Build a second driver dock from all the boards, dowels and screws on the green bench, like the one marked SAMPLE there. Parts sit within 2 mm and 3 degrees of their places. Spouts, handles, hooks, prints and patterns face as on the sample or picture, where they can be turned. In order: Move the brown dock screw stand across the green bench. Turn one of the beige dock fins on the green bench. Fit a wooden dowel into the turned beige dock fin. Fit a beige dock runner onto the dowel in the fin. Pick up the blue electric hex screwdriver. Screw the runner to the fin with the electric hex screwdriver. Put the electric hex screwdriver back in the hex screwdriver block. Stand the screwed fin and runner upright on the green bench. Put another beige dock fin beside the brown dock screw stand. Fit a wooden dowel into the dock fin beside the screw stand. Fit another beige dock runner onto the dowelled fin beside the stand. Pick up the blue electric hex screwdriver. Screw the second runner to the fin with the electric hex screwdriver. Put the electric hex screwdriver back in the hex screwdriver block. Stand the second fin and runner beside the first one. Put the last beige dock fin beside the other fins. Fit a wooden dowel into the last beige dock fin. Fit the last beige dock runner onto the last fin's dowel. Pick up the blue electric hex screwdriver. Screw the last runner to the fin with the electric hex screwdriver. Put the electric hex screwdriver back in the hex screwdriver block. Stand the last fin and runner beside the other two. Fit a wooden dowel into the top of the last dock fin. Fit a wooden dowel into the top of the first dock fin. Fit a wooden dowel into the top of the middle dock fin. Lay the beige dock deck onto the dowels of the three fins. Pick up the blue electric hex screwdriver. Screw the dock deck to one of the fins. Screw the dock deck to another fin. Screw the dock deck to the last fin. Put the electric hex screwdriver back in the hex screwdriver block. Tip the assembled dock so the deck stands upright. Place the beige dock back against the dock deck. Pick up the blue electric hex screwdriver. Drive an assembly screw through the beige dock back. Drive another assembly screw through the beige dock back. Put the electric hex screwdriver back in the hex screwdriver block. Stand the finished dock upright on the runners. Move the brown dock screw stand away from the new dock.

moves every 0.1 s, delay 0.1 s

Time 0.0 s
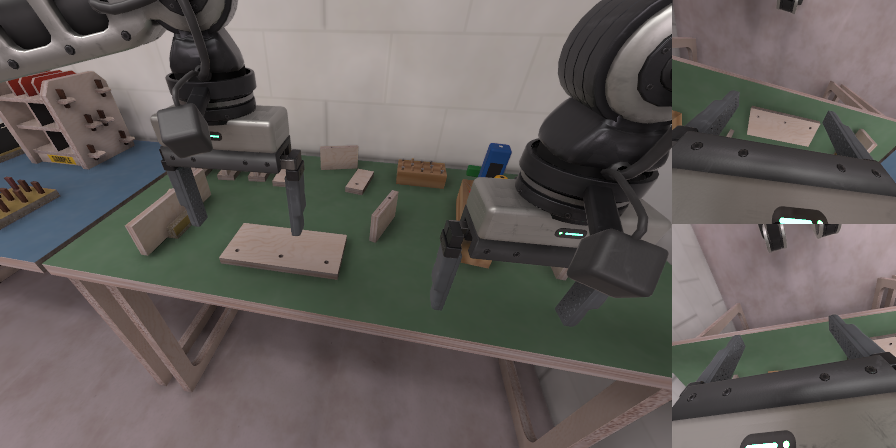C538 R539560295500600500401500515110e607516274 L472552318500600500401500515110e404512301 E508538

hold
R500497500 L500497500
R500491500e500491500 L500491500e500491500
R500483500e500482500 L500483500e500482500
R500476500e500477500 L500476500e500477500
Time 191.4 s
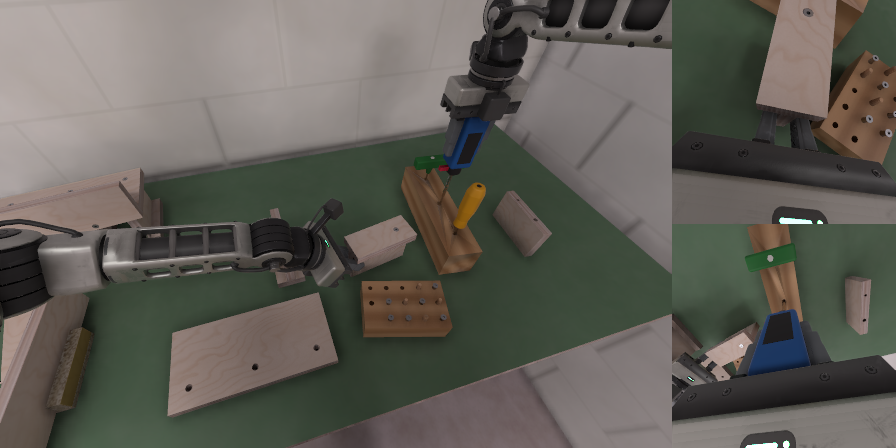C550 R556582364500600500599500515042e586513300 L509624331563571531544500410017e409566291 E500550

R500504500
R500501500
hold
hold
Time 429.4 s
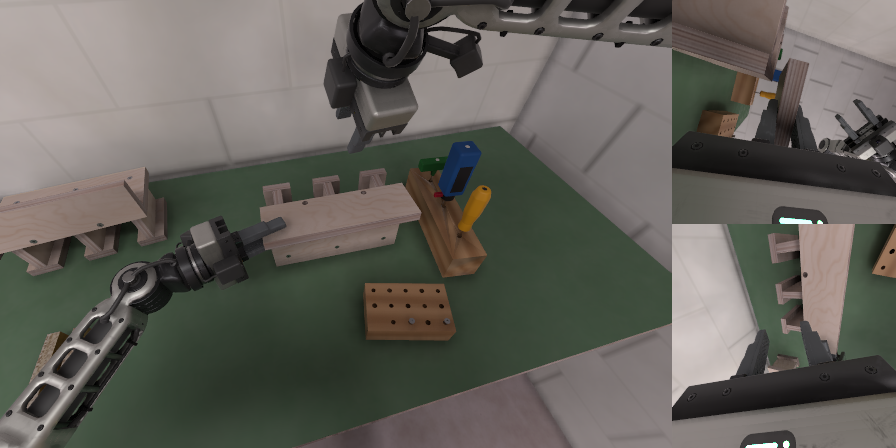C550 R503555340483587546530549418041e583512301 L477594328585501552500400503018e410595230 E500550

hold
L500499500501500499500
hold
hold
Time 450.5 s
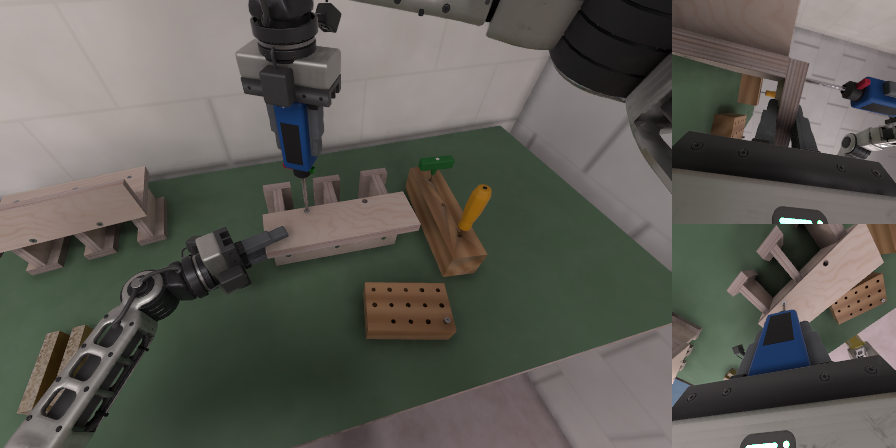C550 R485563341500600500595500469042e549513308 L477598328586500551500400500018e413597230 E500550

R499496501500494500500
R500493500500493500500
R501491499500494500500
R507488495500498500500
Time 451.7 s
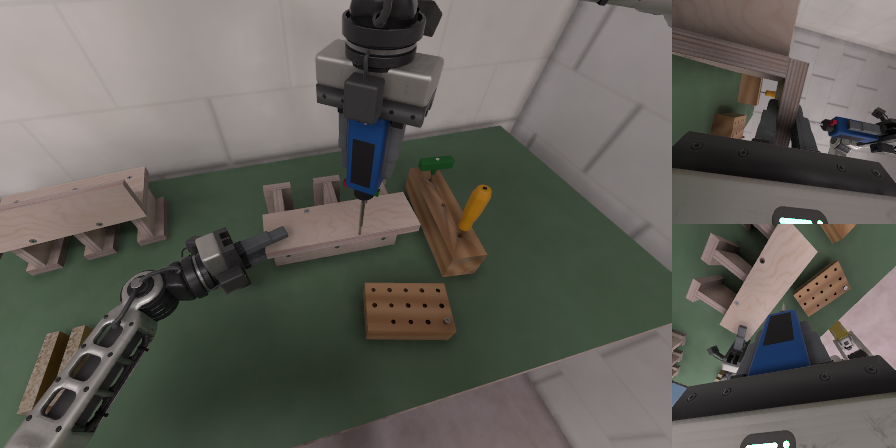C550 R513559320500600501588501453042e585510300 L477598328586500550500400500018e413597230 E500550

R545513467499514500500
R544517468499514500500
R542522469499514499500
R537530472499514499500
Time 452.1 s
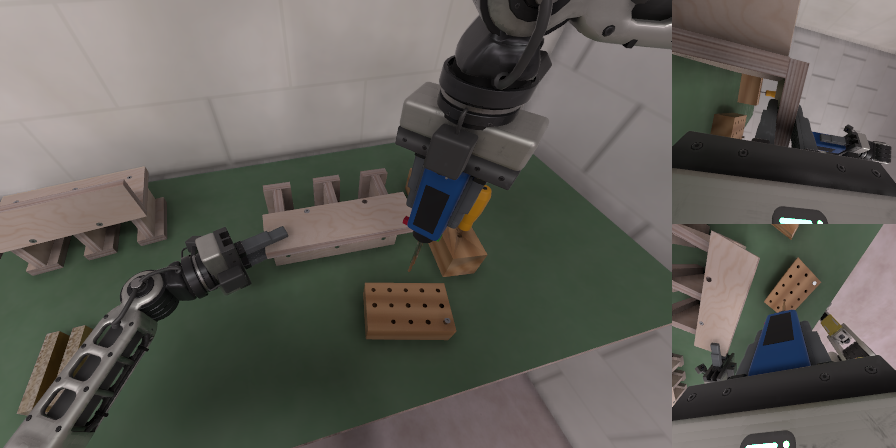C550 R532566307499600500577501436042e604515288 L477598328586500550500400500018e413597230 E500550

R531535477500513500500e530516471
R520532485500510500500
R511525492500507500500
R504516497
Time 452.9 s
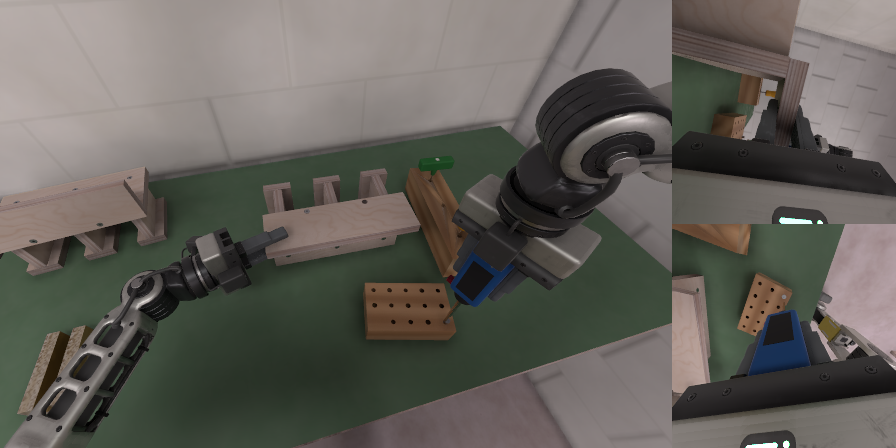C550 R544582298500600501563501423042e614522279 L477598328586500550500400500018e413597230 E500550

hold
R502501501
R505503502
R505505503
R504506502
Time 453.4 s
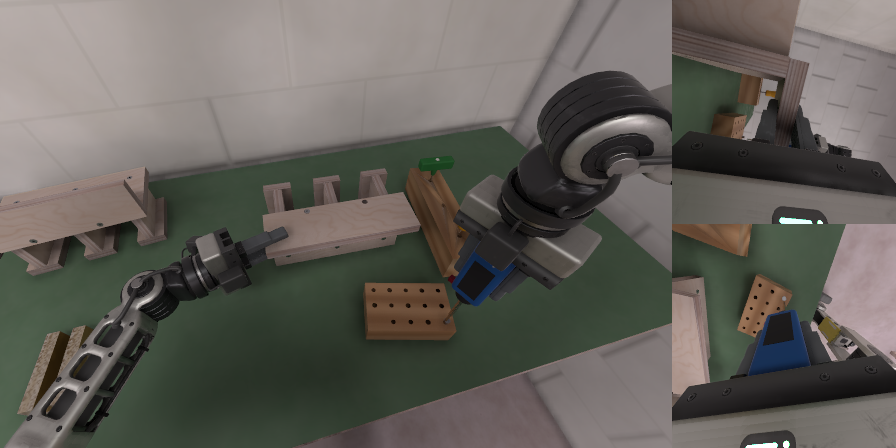C550 R545584298500600500563501423042e615523278 L477598328586500550500400500018e413597230 E500550

R502506501
R501506500
R500506500
R500507500
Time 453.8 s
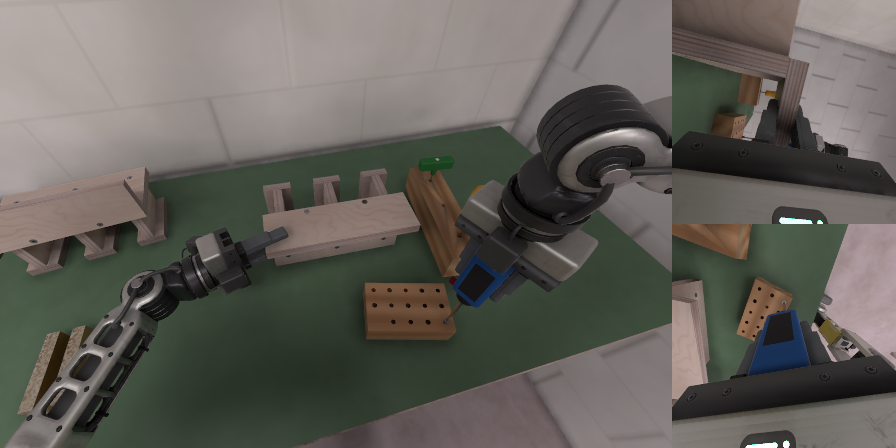C550 R546586299499600501564501423042e615524277 L477599328586500550500400500018e413597230 E500550

R501507500
hold
hold
hold
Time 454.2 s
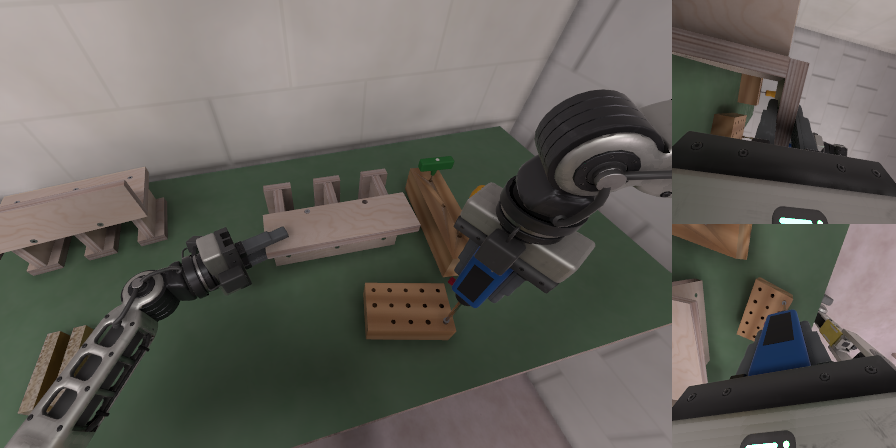C550 R546586299499600501564501423042e615524277 L477599328586500550500400500018e414597230 E500550

hold
R500501500
R500496500
R500483500
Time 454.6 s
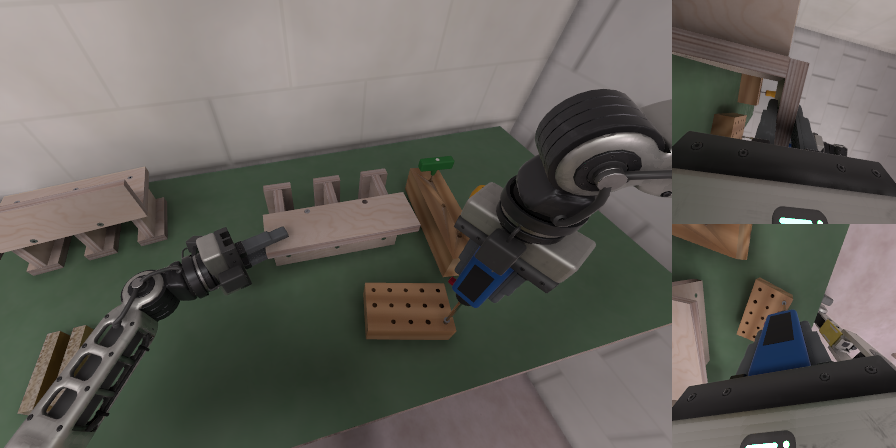C550 R546586299500600500564501423042e615524278 L477598328586500550500400500018e413597230 E500550

R500470500
R500464500
R500464501
R498469503e496484501
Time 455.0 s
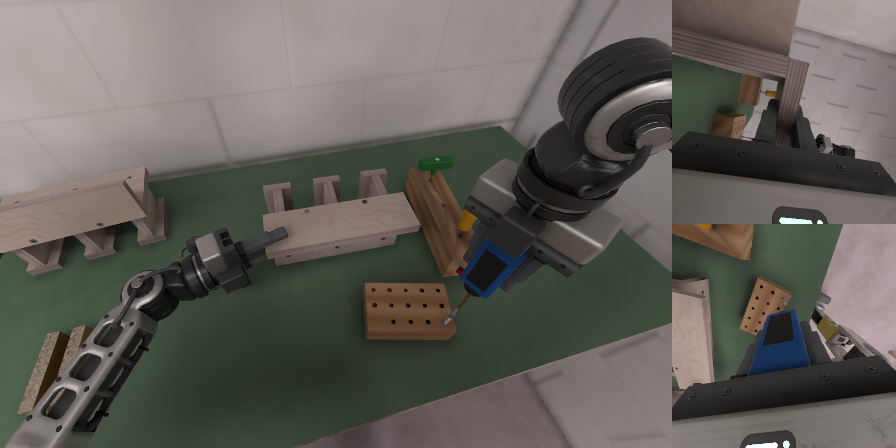C550 R546574299500600501563501423042e615519276 L477598328586500550500400500018e413597230 E500550

R495474506e493485505
R489470514e486484513
R483464523e479482520
R476465532e471481526
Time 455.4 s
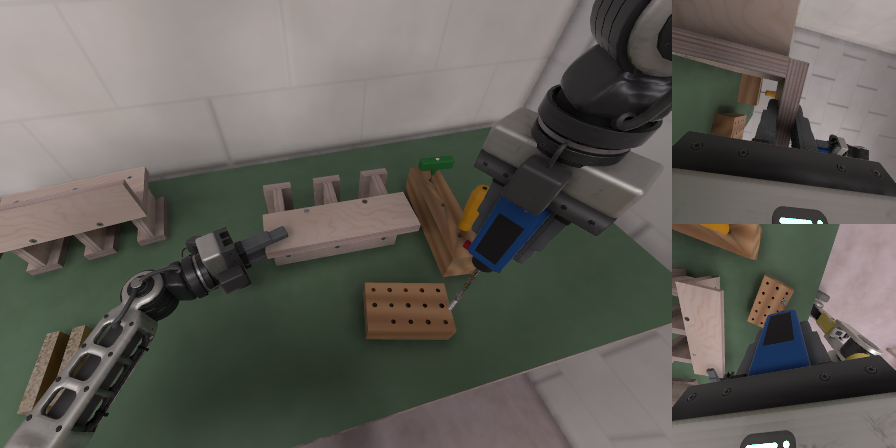C550 R543561303500600500563500423042e610512281 L477598328586500550500400500018e413597230 E500550

R471471537500500500500e466481528
R468477541
R467482543500500500500
R466487545
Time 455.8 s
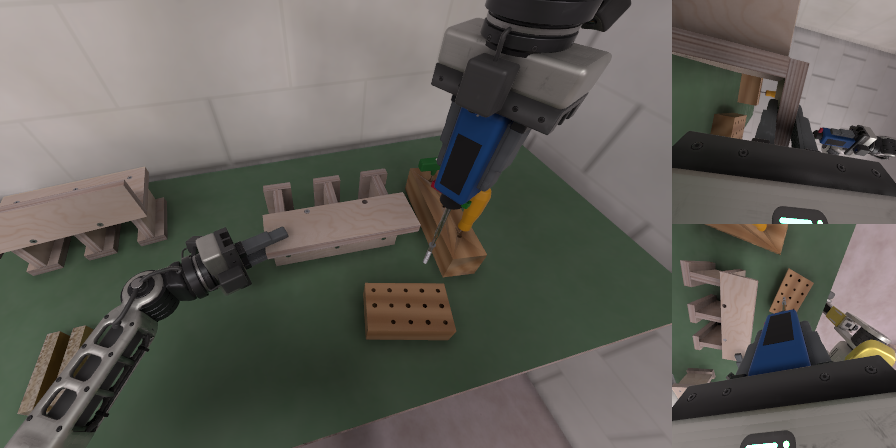C550 R531550319500600499564500423042e594506293 L477599328586500550500400500018e413597230 E500550

R465490546
R466493546
R468496543
R475500533
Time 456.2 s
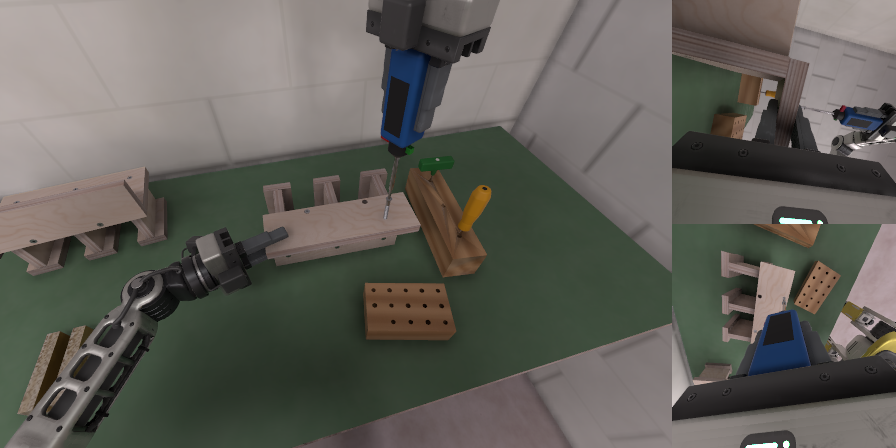C550 R516546337500600499564499423042e574504302 L477599328586500550500400500018e413597230 E500550

R484503522
R493504512
R499504505
R500502501
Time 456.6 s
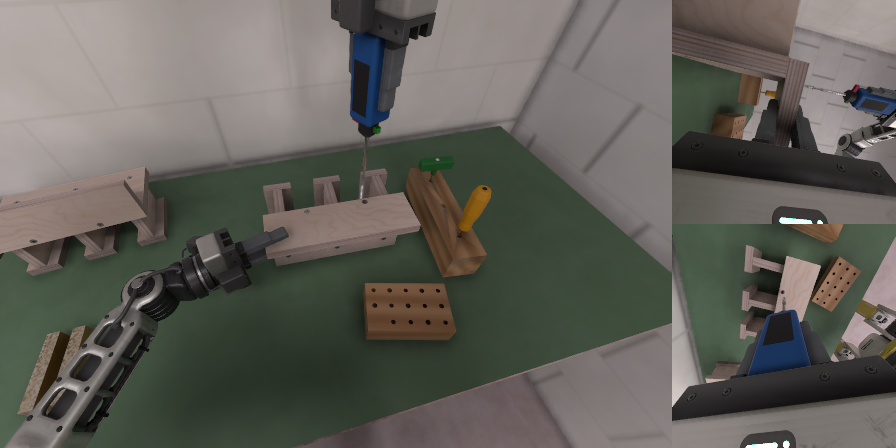C550 R510547345500600500564500423042e568505304 L477599328586500550500400500018e413597230 E500550

hold
hold
R503500502
R505502503
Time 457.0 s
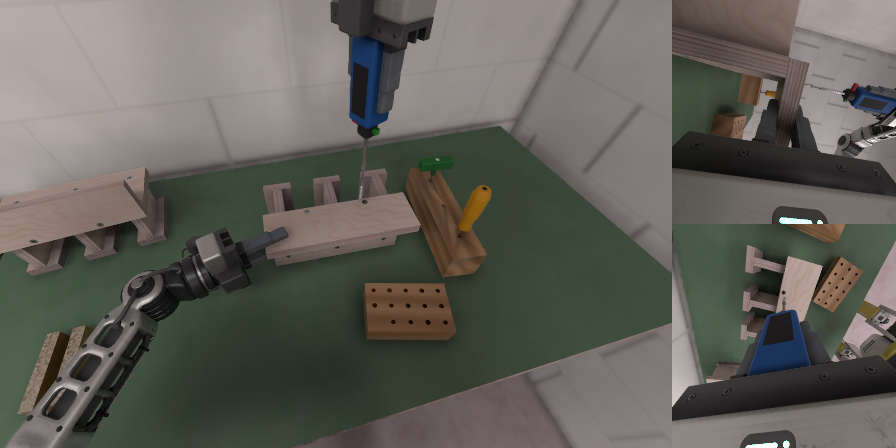C550 R510548346500600500564500423042e568505304 L477599328586500550500400500018e413597230 E500550

R506504504
R504506503
R503506502
R501506501
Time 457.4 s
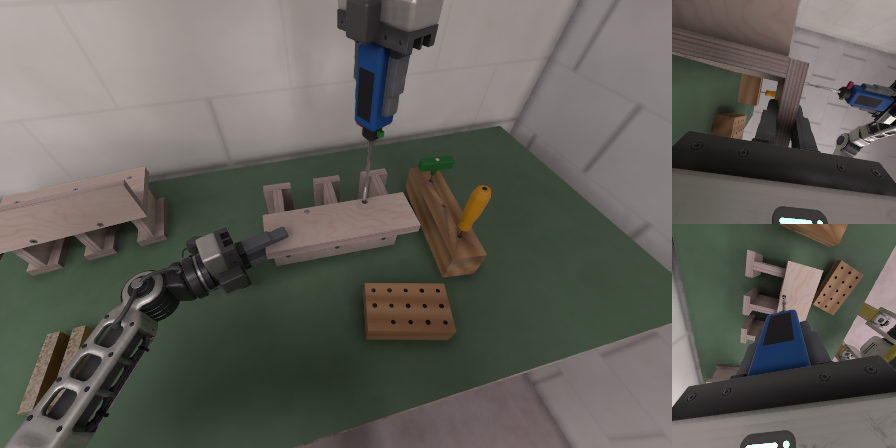C550 R512550347500600500564500423042e569507304 L477599328586500550500400500018e413597230 E500550

R500506500
R500507500
R500508500
R500508500
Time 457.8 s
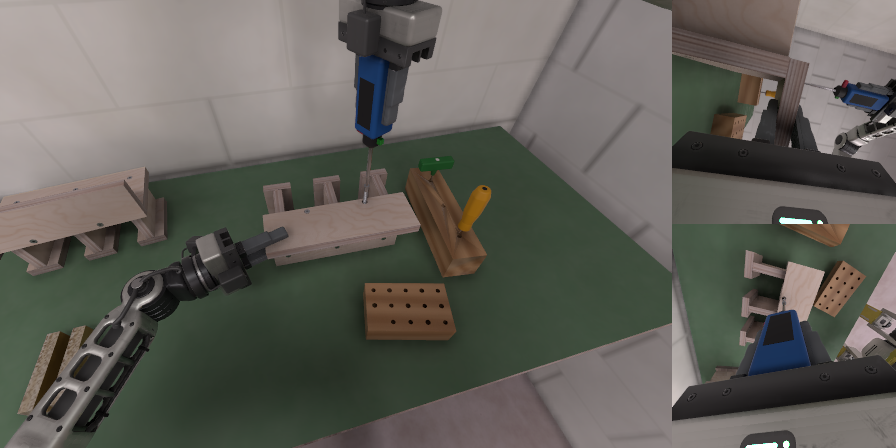C550 R512554347500600500564500423042e570508305 L477599328586500550500400500018e413597230 E500550

R500508500
R500508500
R499507500
R499508500
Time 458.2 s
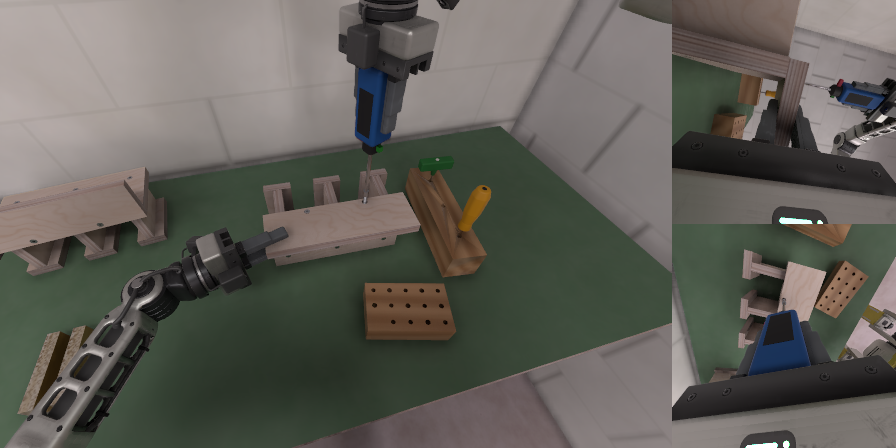C550 R512556347500600500564500423042e571509305 L477599328586500550500400500018e413597230 E500550

R500508501
hold
hold
hold
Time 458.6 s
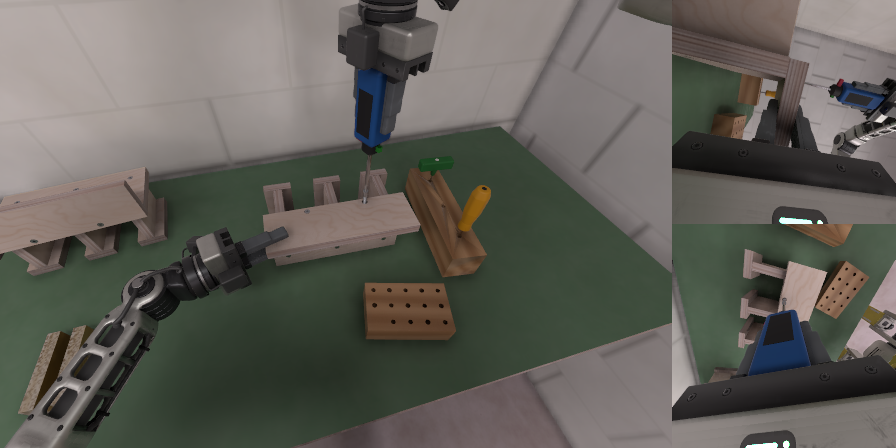C550 R512556347500600500564500423042e570509305 L477599328586500550500400500018e413597230 E500550

hold
R500508500
R500512500
R500517501
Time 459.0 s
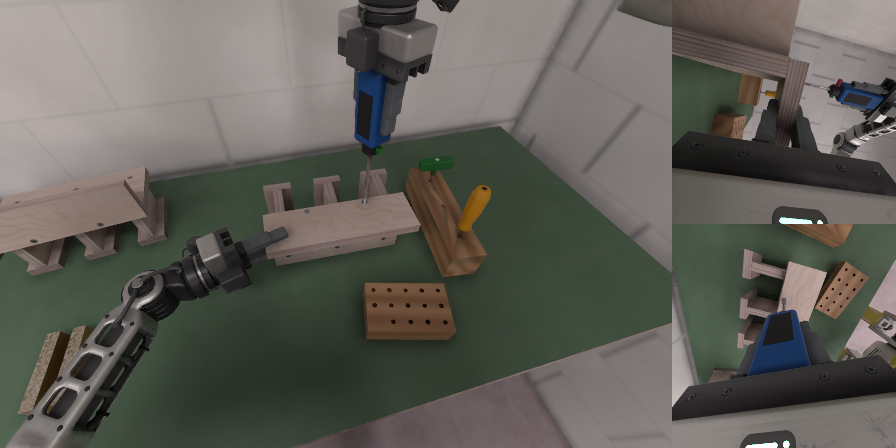C550 R512557347500600501564500423042e571510305 L477599328586500550500400500018e413597231 E500550

R500522501
R500525501
hold
R500524502
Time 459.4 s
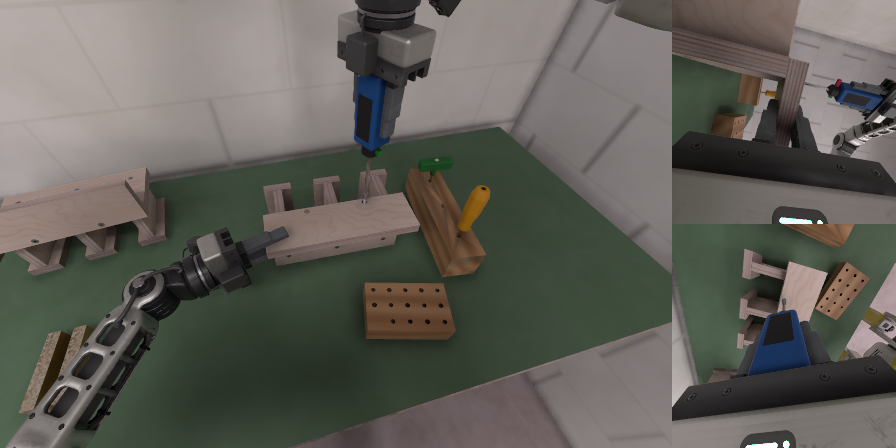C550 R512558347500600501565501424042e571510306 L477599329586500550500400500018e414597231 E500550

hold
R500523502
R500523502
R500523502
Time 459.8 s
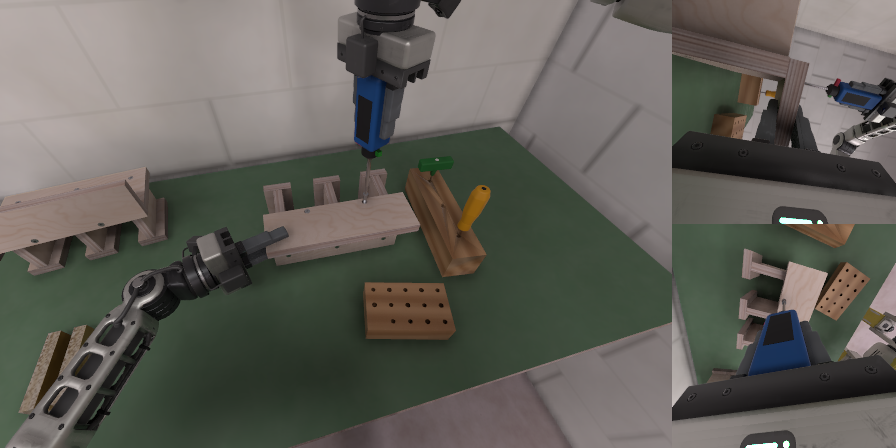C550 R512558347500600501565500424042e570510306 L477599329586500550500400500018e414597231 E500550

R500523501
R500523501
R500523502
R500523502
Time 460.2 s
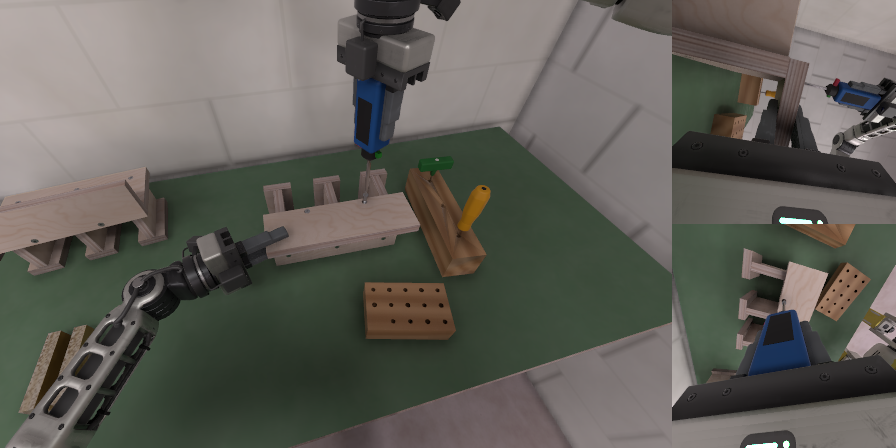C550 R512559347500600501565500424042e571511306 L477599329586500550500400500018e413597231 E500550

R500524502
hold
hold
R500523501
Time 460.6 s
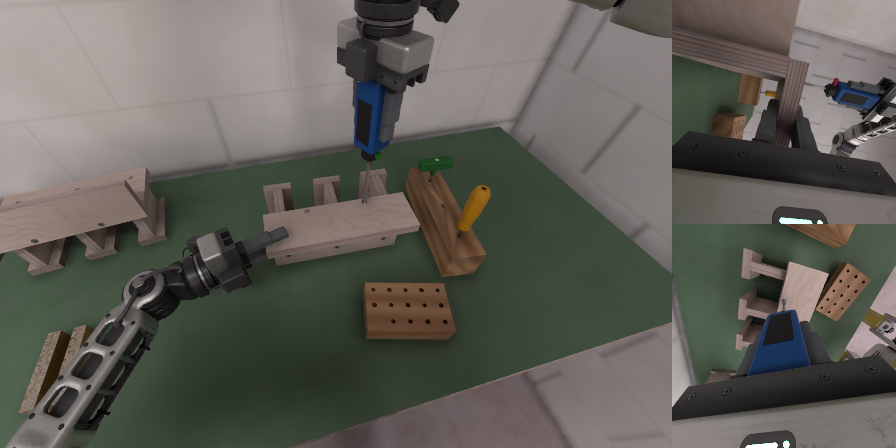C550 R512559347500600501565500424042e571511306 L477599329586500550500400500018e413597231 E500550

R500523501
R500523502
R500523502
R500523502
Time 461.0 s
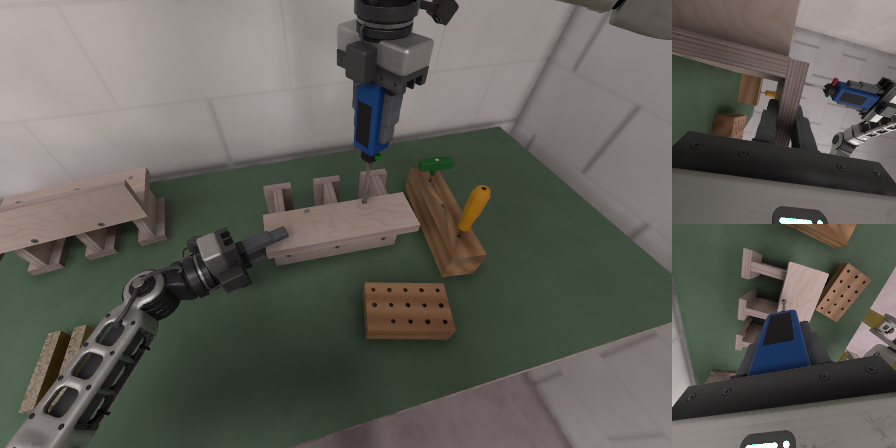C550 R512560347500600501566500424042e571511306 L477599329586500550500400500018e413597231 E500550

R500523501
R500524501
hold
hold
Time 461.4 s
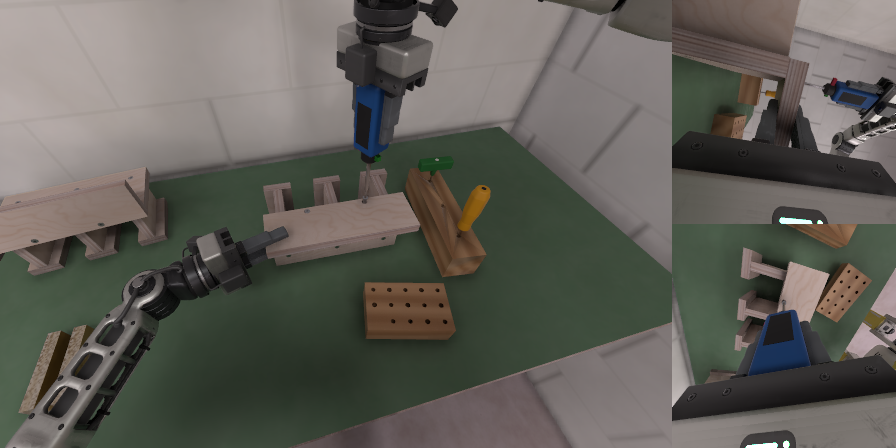C550 R512561347501600501566500425042e571511306 L477599329586500550500400500018e413597231 E500550

R500523502
R501523502
R500524502
hold
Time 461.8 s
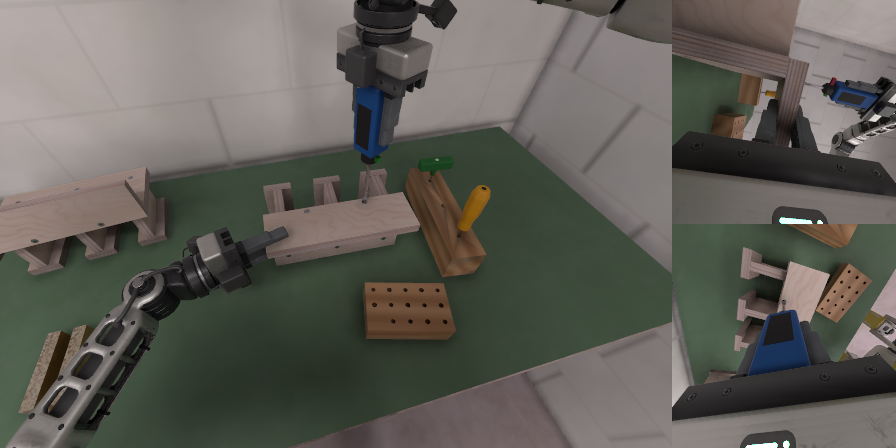C550 R512561347500600501566500425042e571512306 L477599329586500550500400500018e413597231 E500550

hold
R500523501
R501523501
R501523502
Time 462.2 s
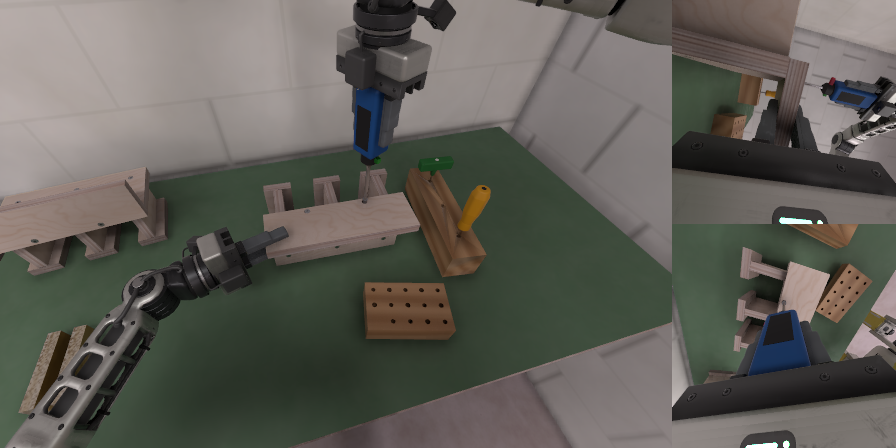C550 R512562347501600501566500425042e571512306 L477599329586500550500400500018e413597231 E500550

R500524502
hold
hold
R501523501
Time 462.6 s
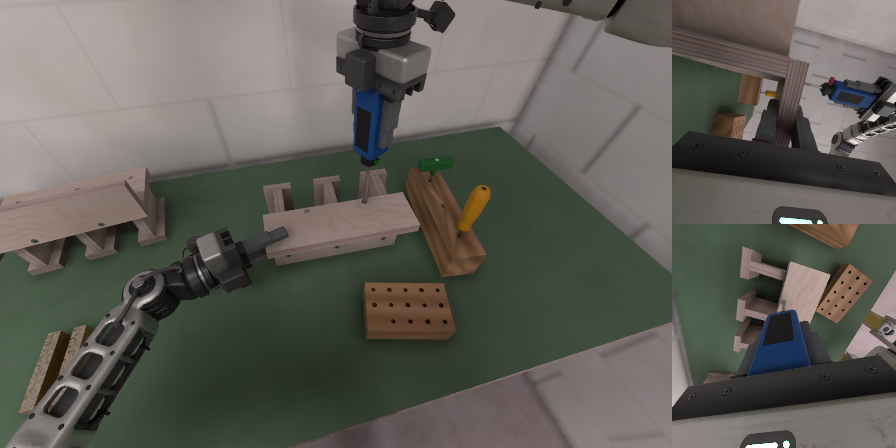C550 R512562347501600501566500425042e571512306 L477599329586500550500400500018e413597231 E500550

R501524501
hold
R500523502
R500523502
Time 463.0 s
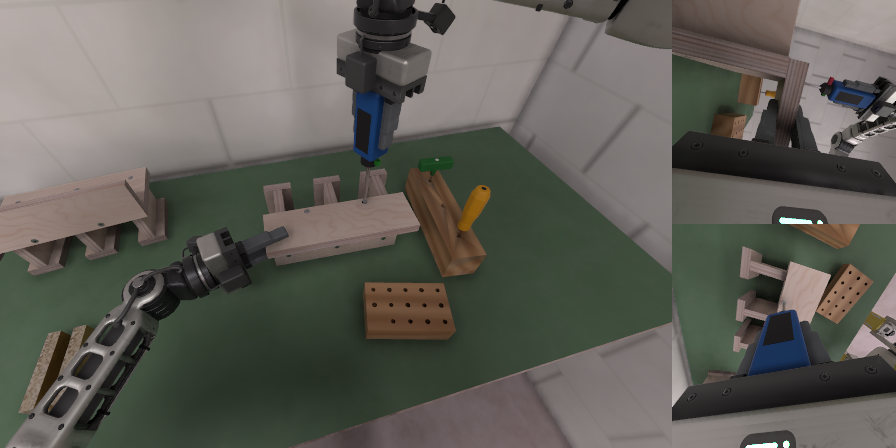C550 R512563347500600501567500425042e571512306 L477599329586500550500400500018e413597231 E500550

R500523502
R501524501
hold
hold
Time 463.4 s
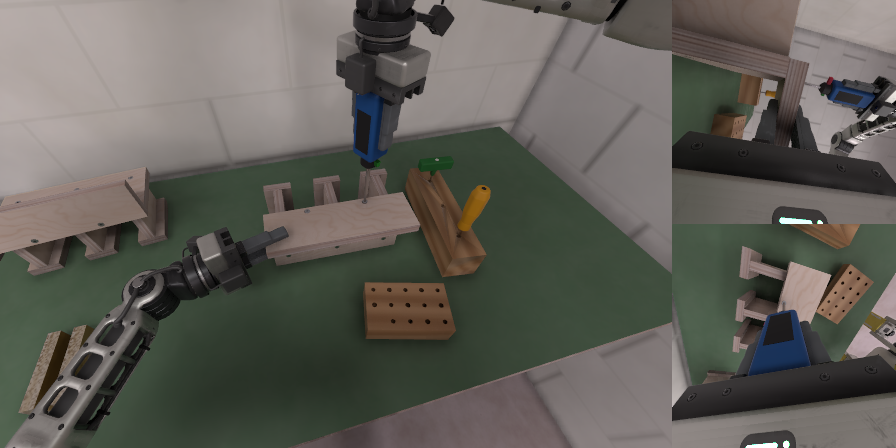C550 R512563347500600501567501426042e571513306 L477599329586500550500400500018e413597231 E500550

R500524502
hold
R500524502
hold
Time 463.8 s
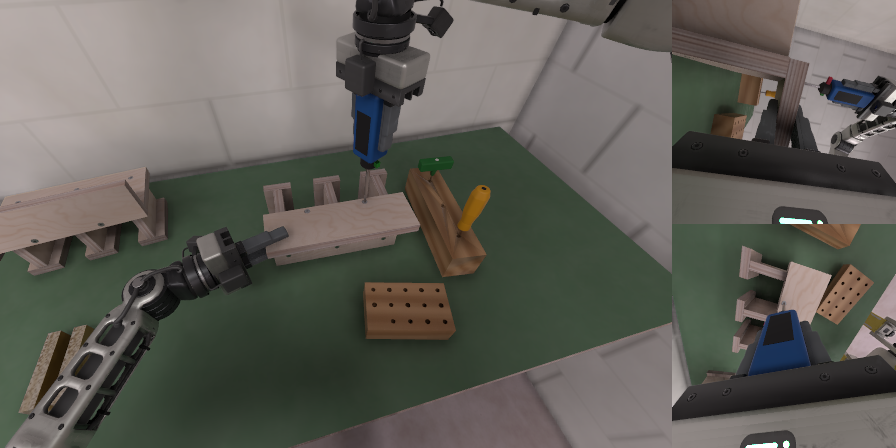C550 R512563347501600501567500426042e571513307 L477599329586500550500400500018e413597231 E500550

R501524502
hold
R501525502
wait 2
R500522501
R500518501
R501513502
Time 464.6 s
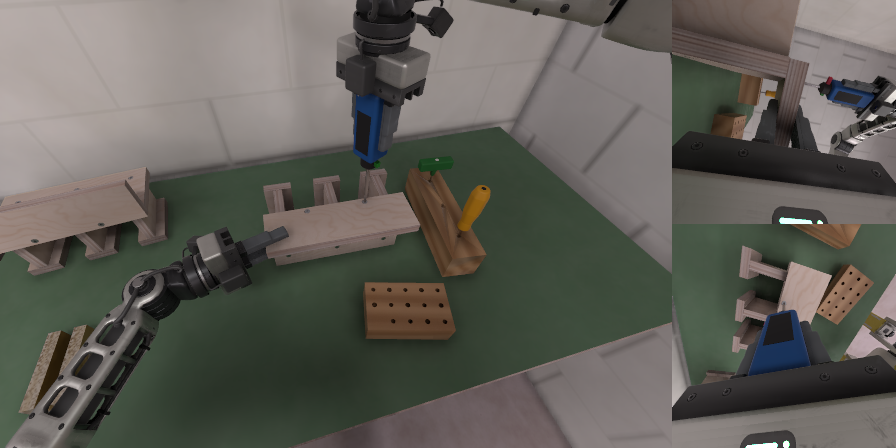C550 R512563347501600501567500426042e571513306 L477599329586500550500400500018e413597231 E500550

R501507502
R501503501499502501500
R500500501499499500500
R500498500500497500500
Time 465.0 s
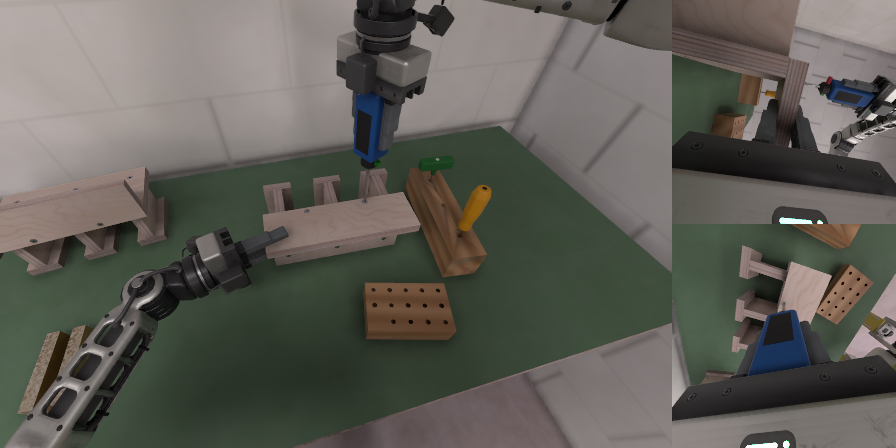C550 R512563347500600500568500427042e571513306 L477598328586500550500400500018e413597230 E500550

R500497500500494500500
R500494500500493500500
R501491501500494500500
R507487502500493500500
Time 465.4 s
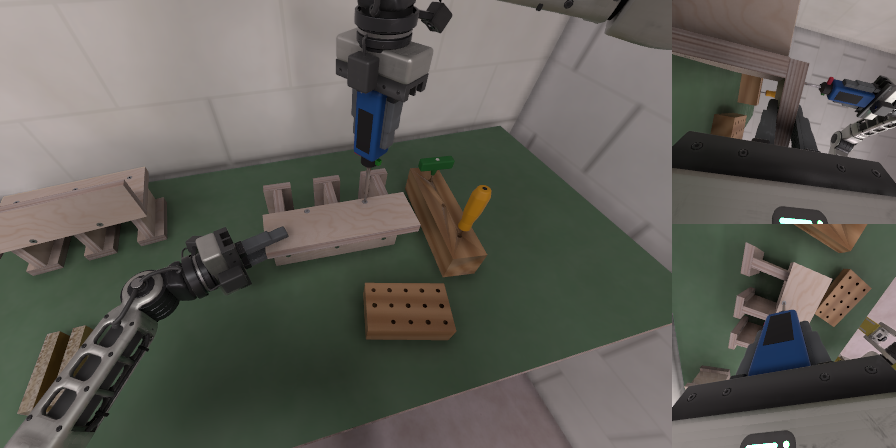C550 R512562347500600500573500432042e571512305 L477599328586500550500400500018e413597230 E500550

R515484504500491500500
R528490506500487500500
R538499508500483500500
R543505510500481500500
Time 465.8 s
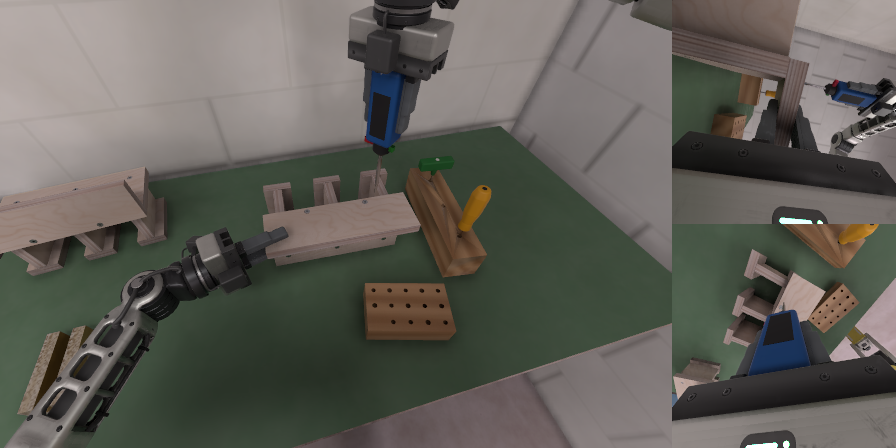C550 R521557349500600500583500445042e578511303 L477599328586500550500400500018e413597230 E500550

R543506511500481500500
R543507510500480500500
R543510510500480499500
R541514510500480499500
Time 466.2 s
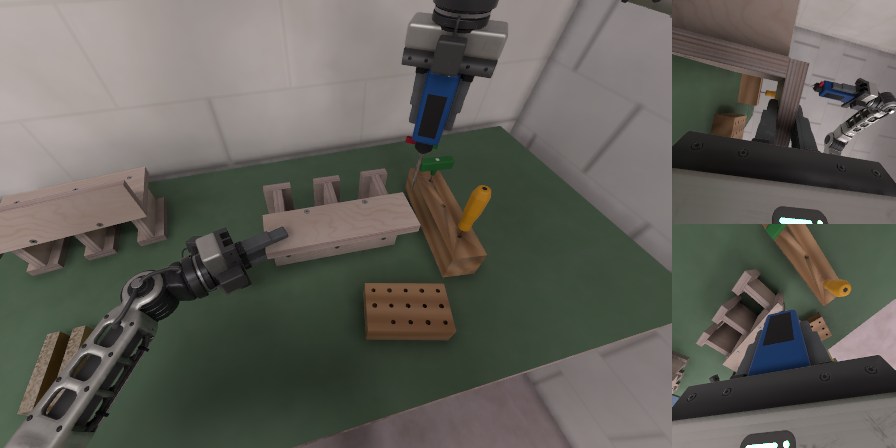C550 R539560353500600500596500471042e588515299 L477599328586500550500400500018e413597230 E500550

R538518509500480500500
R534523508500480500500
R529527507500481500500
R520527505500484499500
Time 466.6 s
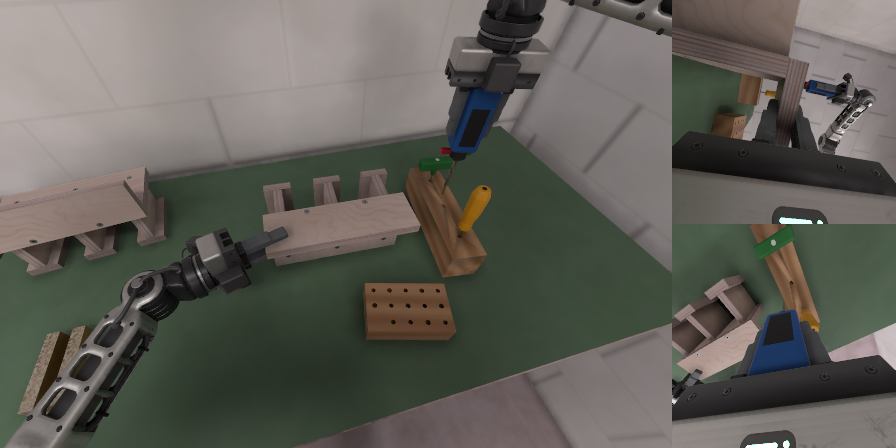C550 R555569357500600500600500499042e595520297 L477599328586500550500400500018e413597230 E500550

R511521503500488500500
R504511501
R501503500500498500500
hold
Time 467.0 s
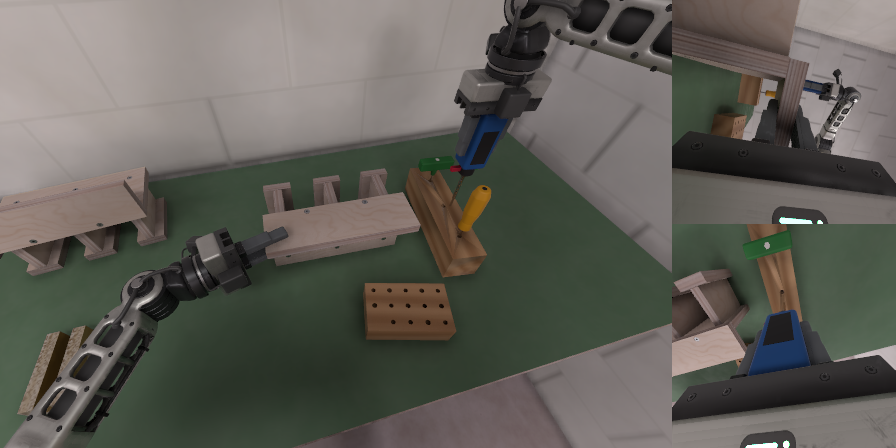C550 R559577358500600500599500513042e596523296 L477599328586500550500400500018e413597230 E500550

hold
hold
hold
R499501504
R498504507
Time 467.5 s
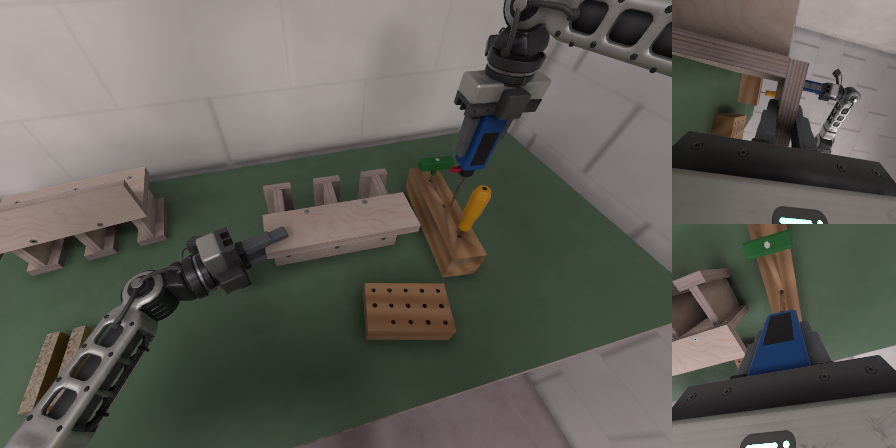C550 R559577358500600500599500514042e596523296 L477599328586500550500400500018e413597230 E500550

R498508510
R498510511501500500500
R499511508
R500510504
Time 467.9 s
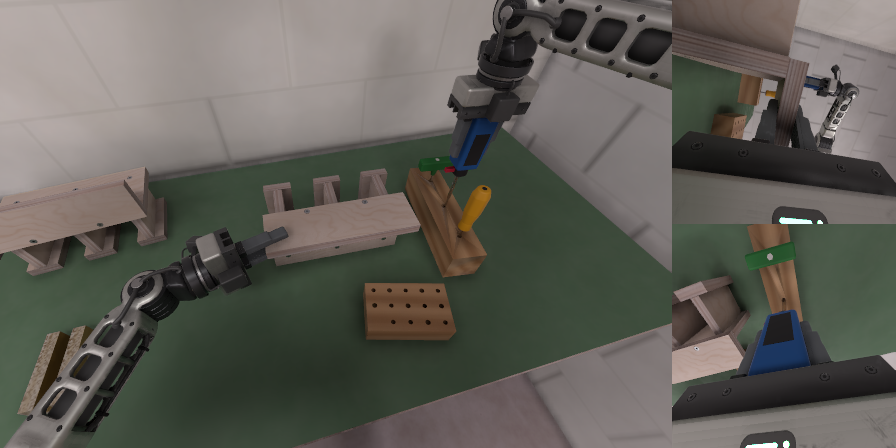C550 R558581362500600500599500514042e593525298 L477599328586500550500400500018e413597230 E500550

R500507502
R499504501
hold
R500500500
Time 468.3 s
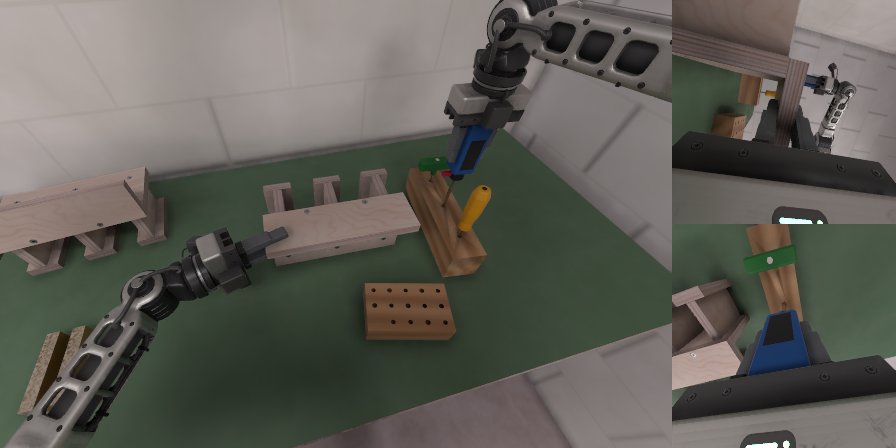C550 R558584363500600500599500514042e592526299 L477599328586500550500400500018e413597230 E500550

hold
hold
R500504500
R500510500
R500519500
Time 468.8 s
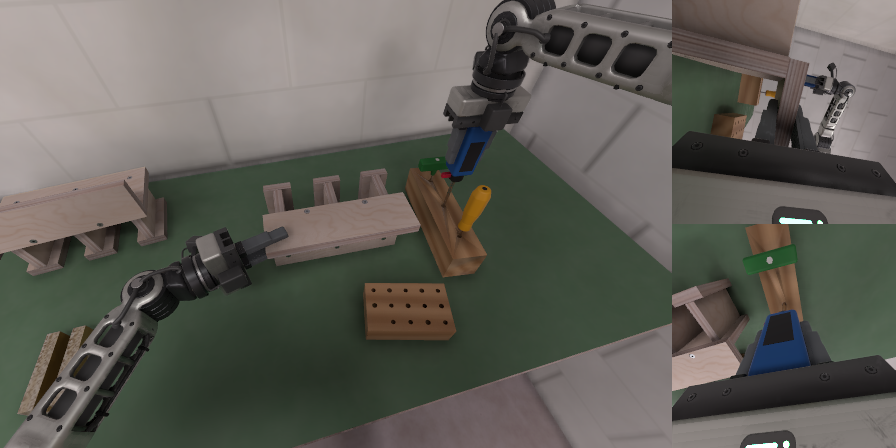C550 R559586363500600500599500514042e592527299 L477599328586500550500400500018e413597230 E500550

R500525500
R500525500
R500519500
R500511500
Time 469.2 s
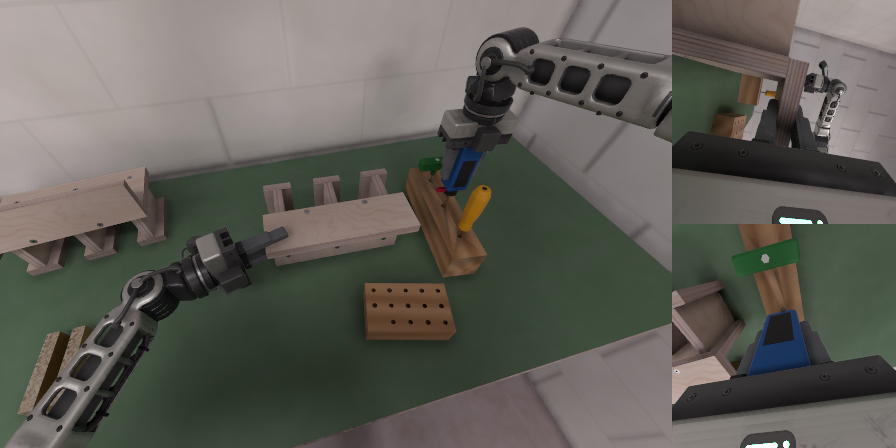C550 R559596362500600500599500514042e592532299 L477599328586500550500400500018e413597230 E500550

R500505500
hold
hold
hold
L500497502497499498500
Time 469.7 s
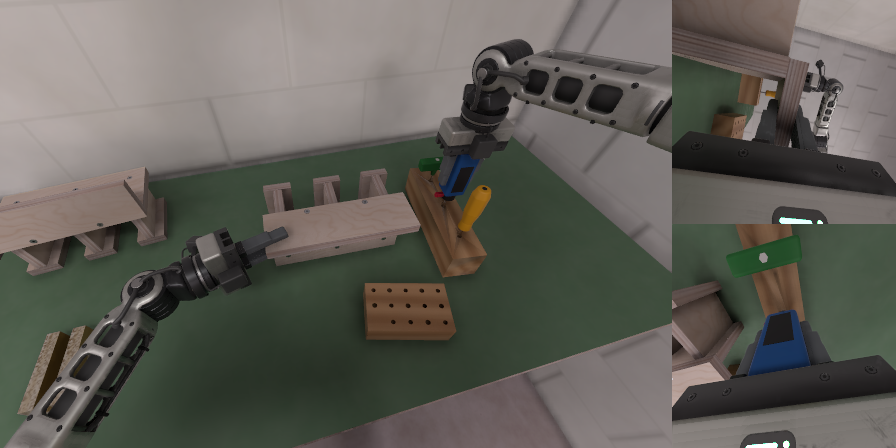C550 R559598362500600500599500514042e592533299 L477599328586500550500400500018e413597230 E500550

L500493503493499497500
L499485506487499496500
R500499500 L498479507482500495500
L497478508479501494500
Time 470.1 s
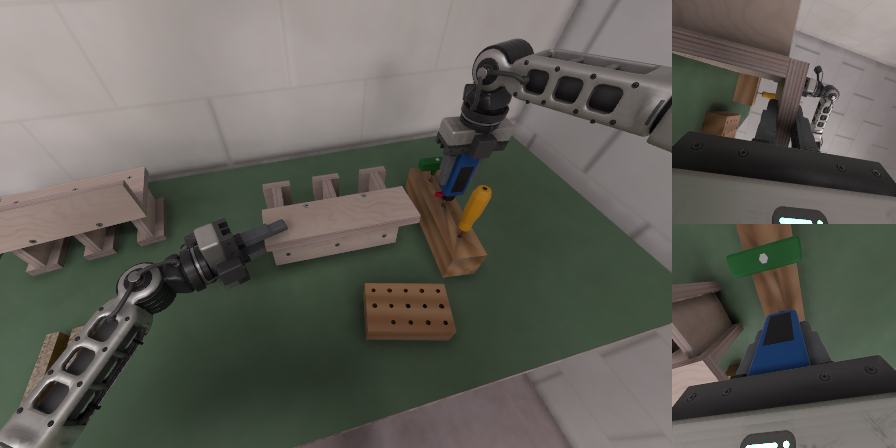C550 R559598362500600500599500514042e592533299 L477594331585505552496401514018e407594233 E500550

L498479508479502494500
L498482510479502494500
L498484511479502494500
L498487512478501494500
